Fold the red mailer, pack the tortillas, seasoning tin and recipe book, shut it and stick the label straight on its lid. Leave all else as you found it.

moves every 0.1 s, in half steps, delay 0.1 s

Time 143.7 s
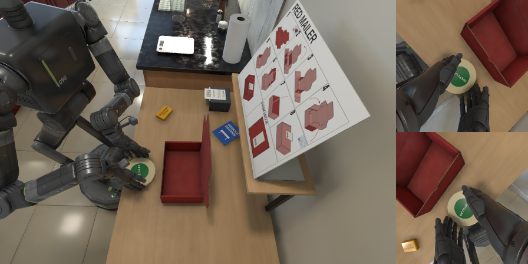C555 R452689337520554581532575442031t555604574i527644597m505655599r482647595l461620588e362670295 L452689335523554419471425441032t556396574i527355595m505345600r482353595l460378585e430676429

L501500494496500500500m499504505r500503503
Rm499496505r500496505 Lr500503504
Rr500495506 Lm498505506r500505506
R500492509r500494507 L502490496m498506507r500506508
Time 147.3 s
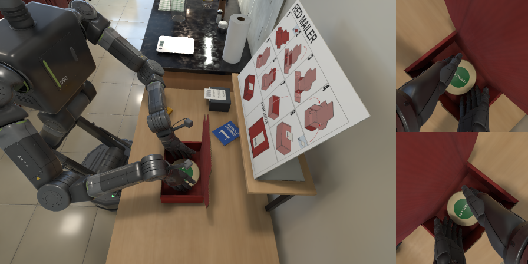C555 R500688337520556581531574441030t555604574i527644597m505654601r482645597l461621588e407662301 L501689335524556420471426439031t556396574i527355595m504347602r482354596l460378585e460651432

R499498488 L494498517r502506507
R499498482r502493507 L498496523m497509509r501505506
R500498480m498497503 L498496523m497506505r500503503
Rm498500500r501496504 Lm497503502r499498498
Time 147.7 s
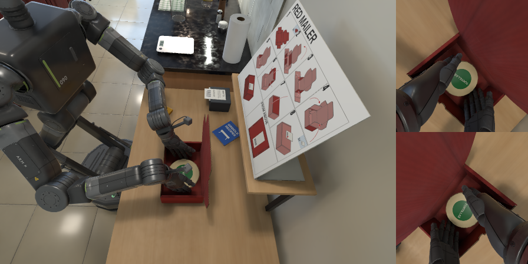C555 R500689334520555581531575442027t555604574i527644597m505647609r483639603l461621588e406662300 L501689339524554420471425441027t556396574i527355595m504354610r484360603l460378585e460653435

Rm498503497r500499501 L497498507m498500499r499495495
Rm499504495r499506494 Lm499498498r499495495
Rm499505494 Lm499498498
R499498497m499505494r499506493 L499496502m500497497
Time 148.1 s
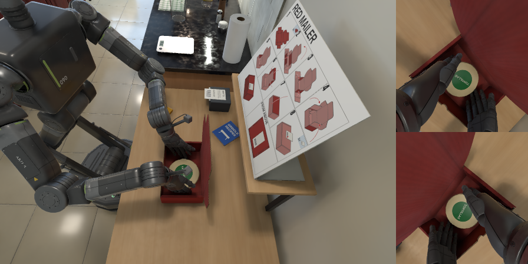C555 R501688333520554582532576443026t555604574i527644597m504646609r484640602l461621588e406661299 L500689340523553419471424442026t556396574i527355595m503356611r483356599l460378585e460653437

R498478499m499507494r499503497l500499501 L499478502m500496496
R498452499m499507494l499502497 L499450502m500495495
R493416501m500503497 L493416501m501494494e521468496
R484394502m501500499 L484392502500502500500m501495495e527458494
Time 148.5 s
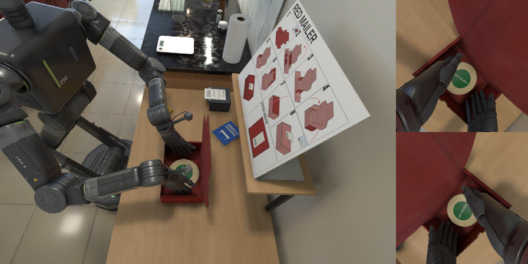C555 R501683333520553582531576443030t555604574i527644597m503654602r483645597l461620589e406660299 L500683340523554419471424442028t556396574i527355595m503351606r483355598l460378585e460652437

R480396495497494497500m501500499 L478400514503508497500e527460503
R480418482493484492500m501500500 L474426528508518493500e522470519
R483454470485474489500 L478466543512526488500
R490482465482468485500 L483494552516532485500
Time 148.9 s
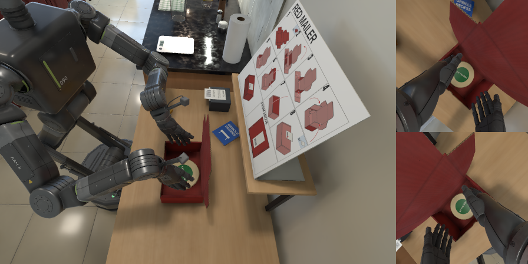C555 R497665330517556581537573443030t555604574i527644597m504654601r483645598l460621588e408655294 L496666343519556419464427441030t556396574i527355595m504347602r483355598l460378585e465645438

R491502461481464485500 L484514559519534487500
R492504459481464483500 L484518561520536485500
R492502459481464483500 L484518561518536484500
R492504459481466483500 L483518558518536484500
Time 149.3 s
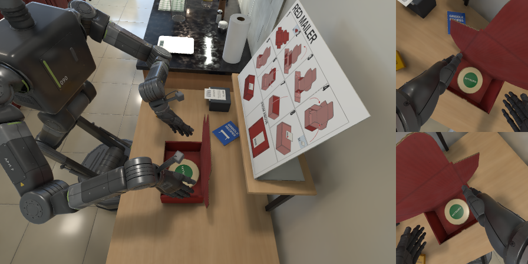C555 R495666322505564576558561445030t555604574i527644597m504654602r483645598l460621588e406651290 L493669354507564424444439444030t556396574i527355595m504347602r483355598l460378585e467644449

R491502461481466483500 L483518558517536486500e506486560
R491504461481466483500 L483518558519536487500
R491504461481466485500 L484516559520536485500
R491504461481466485500 L485516557518536484500
